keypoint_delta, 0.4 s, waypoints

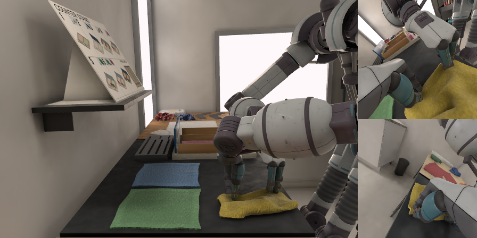R 302 411 897, 0 100 -2, -7 -2 -100, 0, tips 20 47 154, 29 64 155, 5 64 155. L 164 411 871, -1 100 0, -7 0 -100, 1, tips 21 -39 153, 29 -61 154, 6 -60 155. Base. Camera 434, -1 18 98, 100 4 0

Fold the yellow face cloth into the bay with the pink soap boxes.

R499502519499499499499499499t503520493i500484493m501493497 L498493520502500506501499497t502483495i500512495m501505497 B500500500
